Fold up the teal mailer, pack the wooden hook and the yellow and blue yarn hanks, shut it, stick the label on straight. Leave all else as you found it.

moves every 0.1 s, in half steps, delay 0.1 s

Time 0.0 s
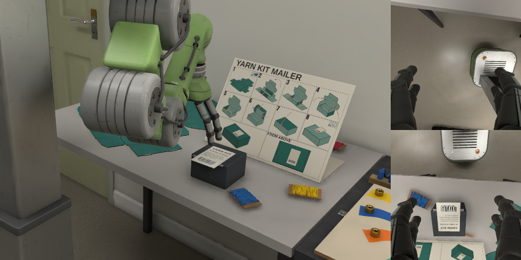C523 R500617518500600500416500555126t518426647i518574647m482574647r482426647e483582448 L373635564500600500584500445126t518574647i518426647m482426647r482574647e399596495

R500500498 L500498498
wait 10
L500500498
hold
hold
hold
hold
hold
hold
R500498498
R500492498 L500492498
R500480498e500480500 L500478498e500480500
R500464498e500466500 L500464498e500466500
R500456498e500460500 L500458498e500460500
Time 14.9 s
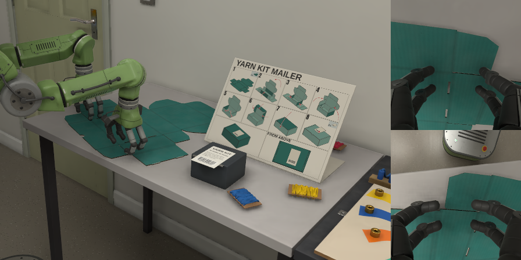C523 R448655568489599513427483566047t518469631i518531631m482531631r482469631e391598519 L406653632504600503438500578077t518547647i518455647m482455647r482545647e334593598

R478502483496496504500 L479528479496508506500
L492530492
L498524498
L496524498i500498501
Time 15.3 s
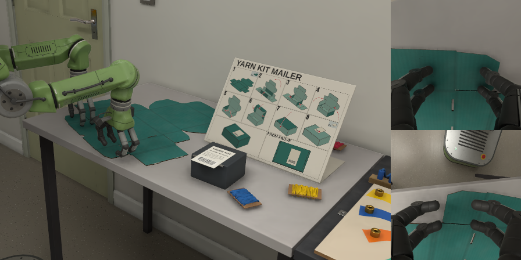C523 R443655564487599511425483564047t518469631i518531631m482531631r482469631e387598516 L402657628501600500442500582079t519548647i518453646m482453646r482548646e331593597

hold
Lm500498500
Li500497501r500499501
Lm500497500
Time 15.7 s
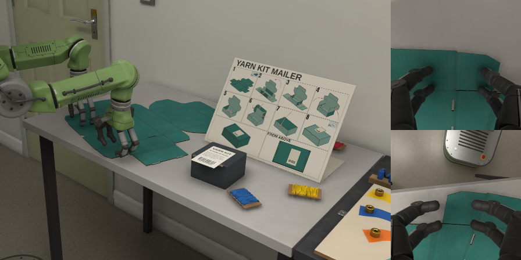C523 R443656564487598511425483564047t518469631i518531631m482531631r482469631e387598516 L402657627501600500442500582079t519548647i518454646m482453646r482549646e331594597

Li500496502m500497501
R502500504
Lm500496501r500499502
L496526500500500502500i500495501
Lm500496500
L496526498r500499502
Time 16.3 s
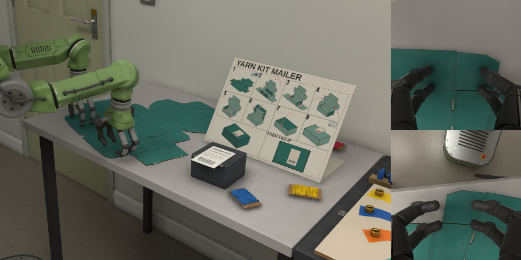C523 R443655565487599511425483564047t518469631i518531631m482531631r482469631e387598517 L402657628501600500442501582079t519548647i518454647m482453647r482548646e331594597

R502504502 Li500494501
R502512502
R502522502
R502524502 Li500493501r500498501
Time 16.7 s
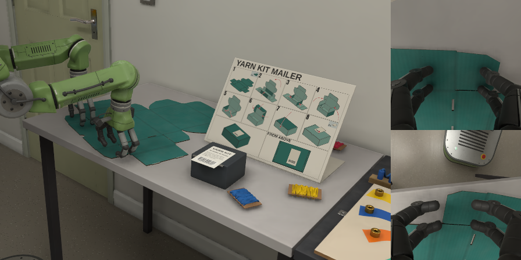C523 R444656564487599511425483564047t518469631i518531631m482531631r482469631e387598517 L402657627501600501442500582078t519548647i518454646m482451647r482549647e331594597

R500520504
R494512512 Li500492501m500500499
R490504518502498498500
R490500514508498492500 Lm500501500
